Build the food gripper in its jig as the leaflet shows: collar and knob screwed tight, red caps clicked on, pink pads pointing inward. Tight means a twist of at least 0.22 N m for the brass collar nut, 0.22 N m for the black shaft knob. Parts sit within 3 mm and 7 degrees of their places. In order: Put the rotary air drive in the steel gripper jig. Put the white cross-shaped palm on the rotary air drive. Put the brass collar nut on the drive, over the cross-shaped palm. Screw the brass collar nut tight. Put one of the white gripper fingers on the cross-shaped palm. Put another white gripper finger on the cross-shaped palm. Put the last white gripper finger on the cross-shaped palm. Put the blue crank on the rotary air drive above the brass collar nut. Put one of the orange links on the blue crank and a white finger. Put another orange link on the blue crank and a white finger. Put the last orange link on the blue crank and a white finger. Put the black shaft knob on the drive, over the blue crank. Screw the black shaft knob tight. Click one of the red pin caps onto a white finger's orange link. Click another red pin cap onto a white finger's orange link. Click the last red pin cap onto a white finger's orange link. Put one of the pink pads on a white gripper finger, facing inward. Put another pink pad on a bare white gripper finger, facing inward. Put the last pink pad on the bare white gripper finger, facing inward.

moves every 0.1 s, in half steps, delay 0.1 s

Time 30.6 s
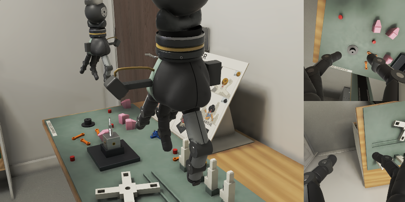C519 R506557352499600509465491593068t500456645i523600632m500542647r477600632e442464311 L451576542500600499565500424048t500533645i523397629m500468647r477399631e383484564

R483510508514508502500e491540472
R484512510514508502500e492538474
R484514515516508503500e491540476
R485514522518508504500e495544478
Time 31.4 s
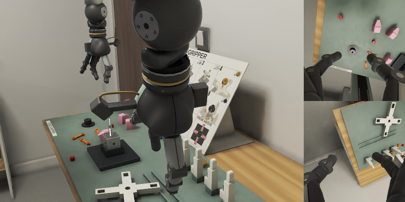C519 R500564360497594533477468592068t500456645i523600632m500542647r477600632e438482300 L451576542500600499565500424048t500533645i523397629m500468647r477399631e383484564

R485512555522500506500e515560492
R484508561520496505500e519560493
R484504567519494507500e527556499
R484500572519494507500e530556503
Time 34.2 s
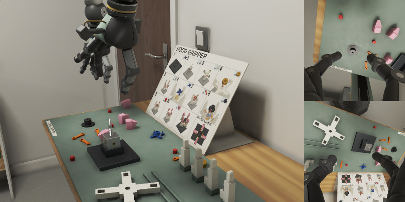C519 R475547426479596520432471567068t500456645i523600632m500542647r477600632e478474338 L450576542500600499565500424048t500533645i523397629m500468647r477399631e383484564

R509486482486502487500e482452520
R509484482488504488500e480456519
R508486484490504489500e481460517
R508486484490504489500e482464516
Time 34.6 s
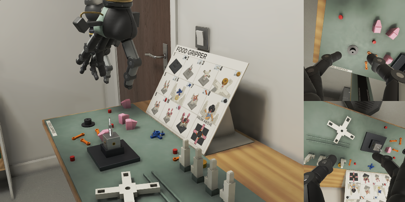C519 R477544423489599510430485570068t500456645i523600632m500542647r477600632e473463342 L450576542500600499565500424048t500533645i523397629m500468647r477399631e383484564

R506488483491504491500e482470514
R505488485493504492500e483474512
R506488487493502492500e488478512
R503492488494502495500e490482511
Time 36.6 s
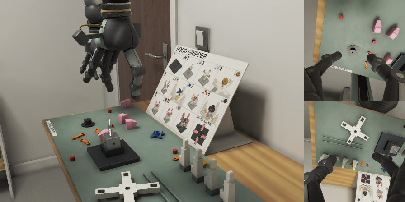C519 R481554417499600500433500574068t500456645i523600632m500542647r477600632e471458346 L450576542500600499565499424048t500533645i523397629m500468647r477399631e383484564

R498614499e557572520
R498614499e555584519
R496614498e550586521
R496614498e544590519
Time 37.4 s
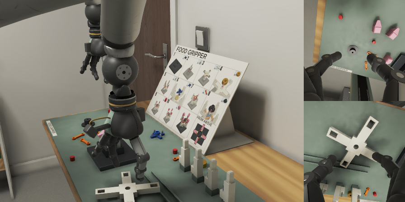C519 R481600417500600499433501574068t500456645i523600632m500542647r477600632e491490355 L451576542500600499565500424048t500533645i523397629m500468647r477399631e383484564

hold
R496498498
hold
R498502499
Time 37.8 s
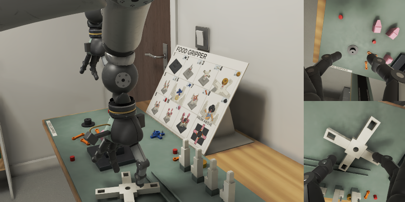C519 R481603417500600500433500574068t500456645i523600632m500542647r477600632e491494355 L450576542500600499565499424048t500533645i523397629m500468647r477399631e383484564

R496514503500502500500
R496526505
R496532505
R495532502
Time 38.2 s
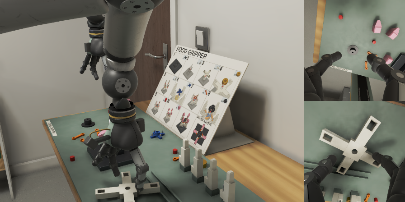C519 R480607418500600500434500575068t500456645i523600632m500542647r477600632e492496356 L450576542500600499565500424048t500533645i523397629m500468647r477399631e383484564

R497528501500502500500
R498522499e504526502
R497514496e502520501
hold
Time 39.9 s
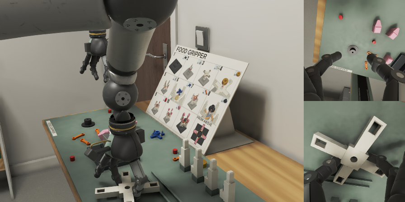C519 R480613418500600500434500575046t500466644i523593637m500530645r477593637e493501358 L450576542500600499565500424048t500533645i523397629m500468647r477399631e383484564

Rt500525492i500494504r500494504
R498496499t500523493i500494504m500465487r500494504
R498480499t500523494m500466488
R499462502502498501500t500522494i500498501m500467488r500498501
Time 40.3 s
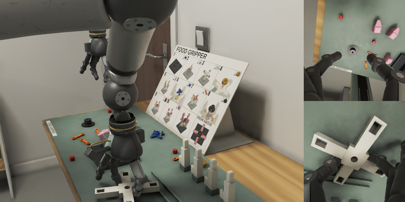C519 R480613418500600500434500575046t500467644i523587641m500530646r477587641e493501358 L450576542500600499565500424048t500533645i523397629m500468647r477399631e383484564

R495454511502496501500
R489454524500494500500
R484446548500492500500i500499500m500468489r500499500
R479434568500488500500
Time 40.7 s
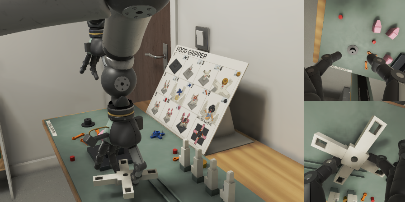C519 R479604421500600501432499573046t500467644i523584642m500530646r477584642e493497358 L450576542500600499565500424048t500533645i523397629m500468647r477399631e383484564

R474426578498486499500i500498501r500498501e499446577
R472420588498484499500i500497502r500497502e493442590
R469424594499484502500i500496502r500496502e489452590
R467436597499482502500i500498501r500498501e485462593
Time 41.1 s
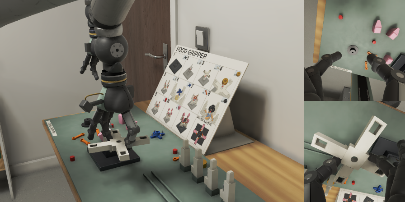C519 R474588438500600500425500566046t500467644i523583643m500530646r477583643e492486374 L450576542500600499565500424048t500533645i523397629m500468647r477399631e383484564

R466456605500480500500e480474603
R465480603502482501500e477490604
R472496584502486501500i500499500r500499500
R482504553500490500500
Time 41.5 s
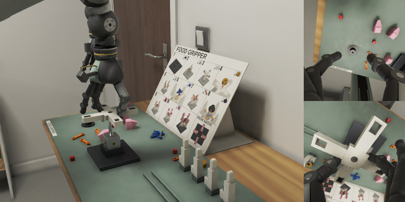C519 R467579461499600500416500555046t500467644i523580644m500530646r477580644e488479396 L450576542500600499565500424048t500533645i523397629m500468647r477399631e383484564

R492506523
R498502504503498499500t500521495i500498500r500498500
R500500496
hold
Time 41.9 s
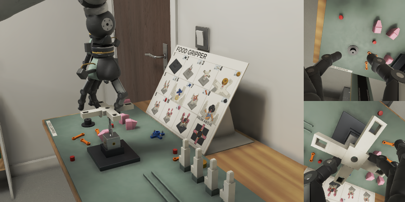C519 R465580469500600500414500551046t500467644i523579645m500530646r477579645e486480404 L450576543500600499565499424048t500533645i523397629m500468647r477399631e383484564

hold
hold
R501508498500502500500
R506516496500504500500
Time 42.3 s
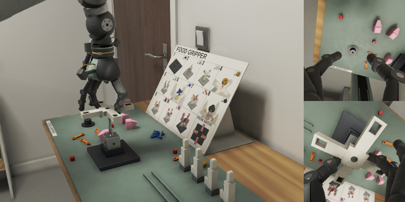C519 R465580469500600500414500551046t500467644i523577645m500530646r477577645e486480404 L450576543500600499565499424048t500533645i523397629m500468647r477399631e383484564

R504524495m500469490
R502528496
R498528499
R498522499
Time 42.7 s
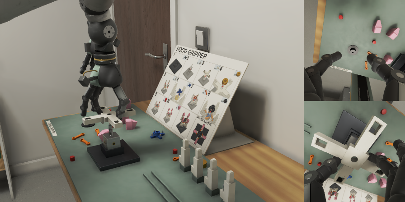C519 R466585469500600500415500552046t500467644i523577645m500531646r477577645e487484405 L450576542500600499565499424048t500533645i523397629m500468647r477399631e383484564

R497514496
R497504496
R499500497
Rt500519495m500470490
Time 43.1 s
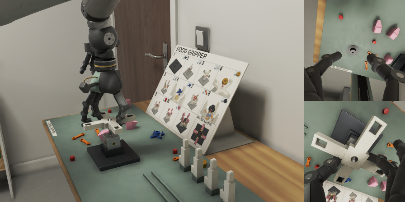C519 R466589469500600500415500552046t500467644i523577645m500531646r477577645e488486406 L450576543500600499565499424048t500533645i523397629m500468647r477399631e383484564

hold
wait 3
R500498496
hold
hold
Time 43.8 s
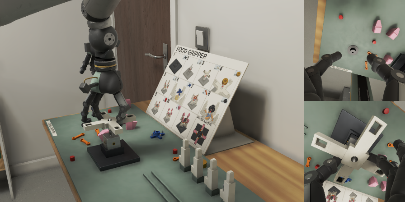C519 R466589469500600500415500552046t500467644i523577645m500531646r477577645e488486406 L450576543500600499565499424048t500533645i523397629m500468647r477399631e383484564

hold
R500500496
R500502496501502498500
R498512495
R497522496
R499526497
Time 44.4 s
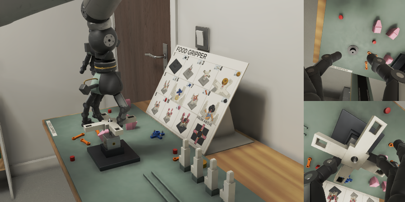C519 R466590468500600500415500553046t500467644i523577645m500531646r477577645e488487406 L450576543500600499565499424048t500533645i523397629m500468647r477399631e383484564

R499526497
R499522497e499508506
R497518496e500508504
R499508497e502508501
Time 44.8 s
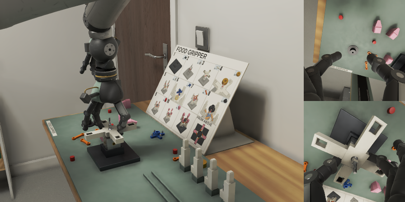C519 R466597468500600500415500553046t500467644i523577645m500531646r477577645e488491407 L450576543500600499565499424048t500533645i523397629m500468647r477399631e383484564

R499502497e502504501
hold
hold
Rt500515496m500476493
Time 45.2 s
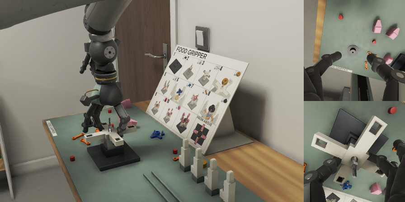C519 R466598468500600500415500553046t500467644i523577645m500531646r477577645e488491407 L450576542500600499565499424048t500533645i523397629m500468647r477399631e383484564

R499500497500500500500t500505499m500492499
Rt500499500m500500501
Rm500501500
Rt500499500
Rm500500499
Rt500497500i500503499m500503500r500503499
Rt500493500i500510495m500507500r500510495
Rt500492500i500514493m500508500r500514493
Rt500494500i500517490m500505500r500517490
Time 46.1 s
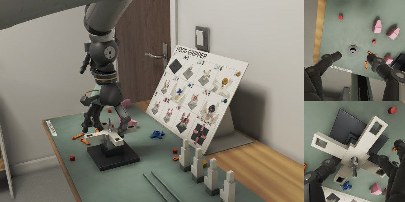C519 R466598468500600500415500553055t500463645i523580644m500535646r477580644e488491407 L450576543500600499565499424048t500533645i523397629m500468647r477399631e383484564

R499498497t500498500m500502500
Ri500511492r500511492
Ri500508494m500499500r500508494
hold
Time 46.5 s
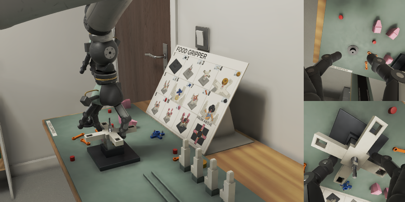C519 R466598468500600500415500553064t500458645i523597634m500540646r477597634e488491407 L450576543500600499565499424048t500533645i523397629m500468647r477399631e383484564

hold
Ri500501499r500501499 Lt500502501i500502502m500498501r500499499
Lt500513504i500508507m500488503r500505504
Lt500524504i500518513m500475503r500515510
Lt500534501i500521514m500464500r500522513
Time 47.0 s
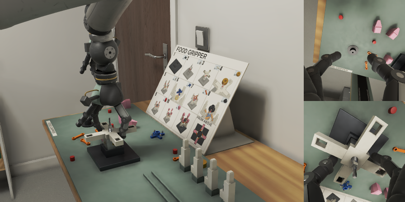C519 R466598468500600500415500553063t500458644i523602630m500540646r477602630e488491407 L450576543500600499565499424053t500536646i523399630m500465648r477401632e383484564

Ri500502498r500502498 Lt500531498i500522512m500472498r500517509
Lm500480497r500508504
Lt500513496r500500499
Lr500497497
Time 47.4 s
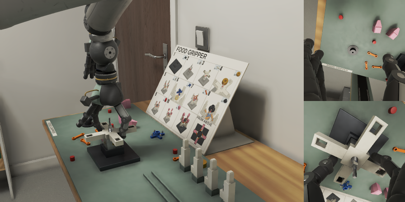C519 R466598468500600500415500553063t500458644i523601631m500540646r477601631e488491407 L450576543500600499565499424121t500569647i523423645m500431648r477426648e383484564

Lm500499499r500496497
R499486497 Lt500499499i500504500m500503499r500502497
R499462497 L499496497503498499500t500495499i500508500m500507499r500505497
R499442497 Lt500491500i500510500m500509500r500509498
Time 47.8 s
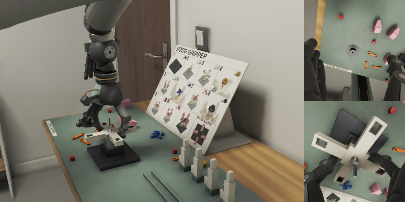C519 R466597468500600500415500553063t500458644i523601631m500539646r477601631e488491407 L450576543500600499565499424126t500574645i523426647m500427647r477427649e383484564

R497430496 Lt500490500i500511500m500510500r500507498
R503436495500494500500t500503500i500502498m500497500r500502498 Lt500490500i500511500m500511500r500508499
R514456493500482500500t500505500m500495500 Lt500492500i500511500m500511500r500509500
R529478489500464500500e497478483 Lt500493500i500511500m500512500r500510500
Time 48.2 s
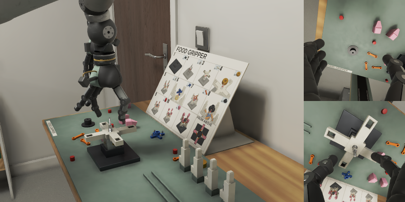C519 R466583468500600501414500551063t500459645i523601631m500539646r477601631e487483404 L450576543500600500565500424107t500564645i523439647m500439647r477438647e383484564

R544492486500444500500t500505500i500502498m500495500r500502498e498480481 Lt500494500i500511500m500511500r500511500
R554498483500430500500t500505500m500495500e499484479 Lt500494500i500511500m500512500r500511500
R559502479500422500500t500505500e500488480 Lt500493500i500512500m500512500r500511500
R560504480500420500500i500502498m500495499r500502498e500488482 Lt500492500i500512500m500512500r500511500
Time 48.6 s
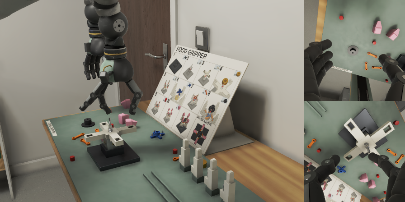C519 R475581466500600500401500514052t500464645i523600631m500534646r477600631e487478399 L450576543500600500565500424086t500556645i523452647m500452647r477451647e383484564

R560506480500418500500t500511498i500499500m500483496r500499500 Lt500491500i500512500m500512500r500511500
R562508481500418500500t500500501i500503498m500499500r500503498 Lt500490500i500512500m500512500r500512500
R562510481501418498500t500500501m500503501 Lt500490500i500512500m500512500r500512500
R562510481501418498500t500497501i500504496r500504496 Lt500490500i500512500m500512500r500512500
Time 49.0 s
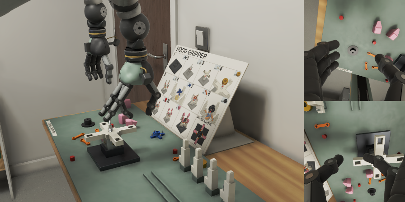C519 R489582462499600500411499455034t500471644i523598633m500523644r477598633e487476395 L450576543500600500565500424064t500548646i523466647m500466647r477463647e383484564

R560510480501420498500i500504496r500504496 Lt500491500i500506500m500505500r500511500
R560510480501420498500t500499500e507514494 Lt500490500i500505500m500505500r500506500
R559510479500418500500i500502498r500502498e515530492 Lt500489500r500505500
R559510479500418500500e515534492 Lt500488500
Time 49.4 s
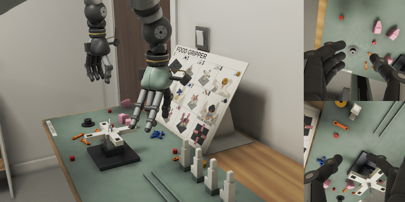C519 R503585458500600501454500411045t500468645i523599632m500530646r477599632e487476393 L450576543500600500565500424044t500538646i523476647m500476647r477476647e383484564

R562510481501418498500e514534493 Lt500497499i500502499r500502499
R560512482501420498500e511530501 Lt500491498i500505499m500505499r500505499
R560514482501420498500i500503498r500503498e508528506 Lt500497499i500501500m500501500r500500499
R557536483501424498500e511544510 Lt500498500r500500501
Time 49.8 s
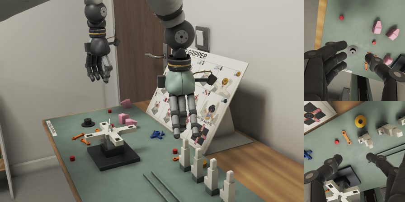C519 R517587454499600500514501401045t500468645i523598633m500530646r477598633e490482391 L451576542500600500565500424033t500529645i523479646m500478647r477479646e383484564

R547570485500434500500i500504496r500504496e515568516 Lt500492498i500503499m500503499r500503499
R535584488500450500500i500503497r500503497e513572519 Lt500499500i500499500m500498500r500499500
R521572492501470498500e508556517 Lm500499500
R509544495501486498500 Lt500500501m500497501
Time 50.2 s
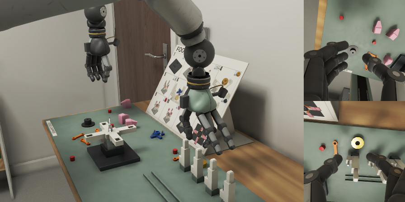C519 R528601451499600500559501420045t500468645i523601631m500530646r477601631e493495393 L450576543500600500565500424025t500523644i523481646m500481646r477481646e382484564

R500516496501494498500
Lm500499500
Li500499500
hold
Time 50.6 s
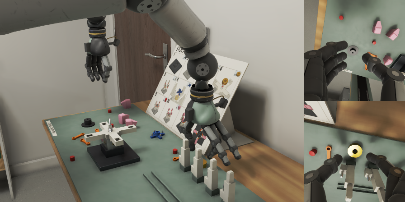C519 R529607450500600500565501424045t500468645i523602629m500530646r477602629e493498394 L450576542500600500565500424028t500524645i523479646m500478647r477479646e382484564

hold
hold
L500498496
hold
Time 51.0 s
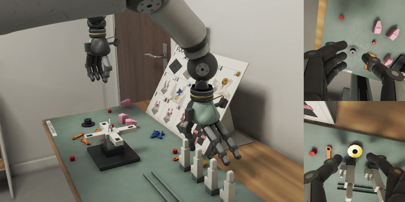C519 R529607451500600501565501424045t500468645i523602629m500530646r477602629e493498394 L451576543500600500565500424028t500524645i523478646m500478646r477479646e383484564

hold
hold
R500518496
R499536493
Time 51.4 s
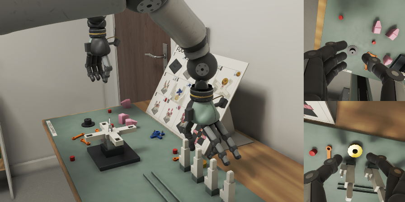C519 R529607451500600501565501424045t500468645i523602629m500530646r477602629e493498394 L451576542500600500565500424028t500524645i523478646m500478646r477479646e383484563

R498538495
R499528497
R499516497
hold
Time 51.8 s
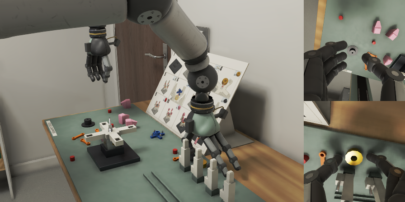C519 R529614450500600500565501424045t500468645i523602629m500530646r477602629e494503395 L451576542500600500565500424028t500524645i523478646m500478646r477479646e383484563

Rt500502500m500499501
Rt500505500m500496501 L499500497
Rt500509500m500492500
Rt500505500m500494500
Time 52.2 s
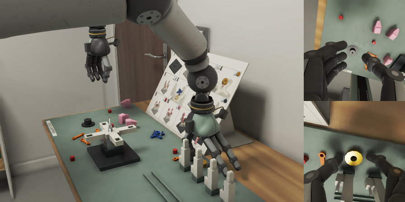C519 R529614450500600500565500424042t500470645i523602629m500529647r477602629e494503395 L451576542500600500565500424028t500524645i523478646m500478646r477479646e383484564

R496502498500500500500t500505500
Rt500499500m500494500
hold
R496498498m500495500
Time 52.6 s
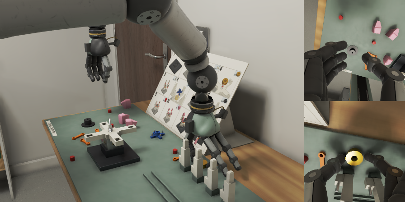C519 R529614450500600500564500424034t500474645i523602629m500526647r477602629e494503396 L451576542500600500565500424028t500524645i523478646m500478646r477479646e383484563

R496482498m500494500
R496462498t500510498i500498502m500487496r500498502
R496452498t500519494i500495505m500476490r500495505
R495448497500498500500t500526490i500494505m500468484r500494505
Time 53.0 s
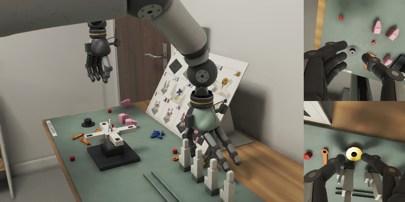C519 R529609450500600500564500424024t500476645i523602630m500517645r477602630e494501394 L451576542500600500565500424028t500524645i523478646m500478646r477479646e383484564

R494438499500494500500t500498501i500502498m500507503r500502498
R486426502499490502500t500492504
R463422507499480502500t500490504
R440428514500464500500i500502498
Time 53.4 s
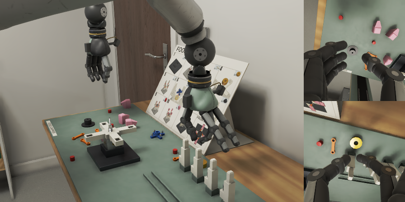C519 R527595451500600500569500428015t500482644i523601630m500515645r477601630e493492392 L451576542500600500565500424028t500524645i523478646m500478646r477479646e383484564

R413450521500448500500
R394472528500436500500
R385484532500432500500
R383486533499430502500
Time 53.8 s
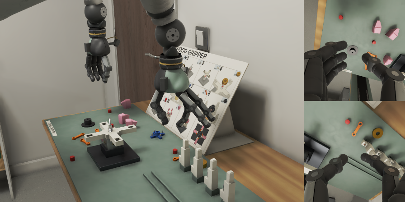C519 R507586456501600500593500462023t500479645i523602629m500520647r477603629e490481390 L451576542500600500565500424028t500524645i523478646m500478646r477479646e383484563

R386484530499432502500
R385482532502430501500
R387484529502432501500
R395486526499438502500
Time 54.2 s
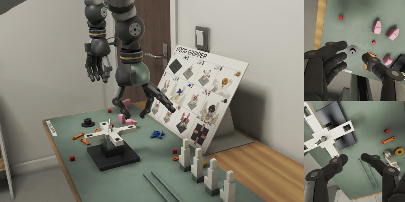C519 R482582464500600501599500515024t500478645i523602629m500520647r477603629e486475397 L451576542500600500565500424028t500524645i523478646m500478646r477479646e383484563

R418496519499452502500e477484544
R446504512499468502500
R476504504500486500500 L499498497
R492504498502496501500
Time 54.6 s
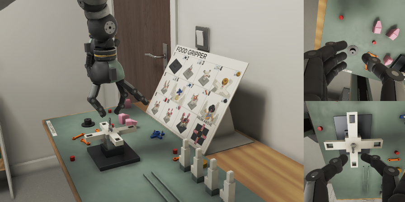C519 R466582469500600500589500545024t500478645i523602629m500520647r477603629e481471406 L450576542500600500565500424028t500524645i523478646m500478646r477479646e383484563

R499502497
hold
R499498497500500500500
hold
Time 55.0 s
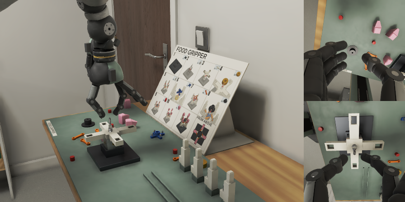C519 R466582469500600501589500546024t500478645i523602629m500520647r477603629e481471406 L451576542500600500565500424028t500524645i523478646m500478646r477479646e383484563

hold
hold
R512486493500508500500
R532478488500518500500t500498500m500502500
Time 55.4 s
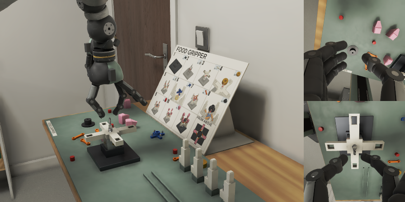C519 R466582468500600500589500545024t500478645i523602629m500520647r477603629e481471406 L450576542500600500565500424028t500524645i523478646m500478646r477479646e383484564

R562492481500536500500t500494500m500506500
R593514471500552500500t500491500m500509500
R609526465500560500500t500490500m500509500
R611526466500562500500t500493500
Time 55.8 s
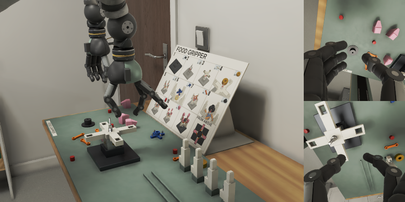C519 R482582464499600500599501516035t500473645i523602629m500526647r477603629e484473399 L450576542500600500565500424028t500524645i523478646m500478646r477479646e383484563

R611526466501564498500m500504500
R608526467501564498500
R609528465501564498500
R607534464500562500500
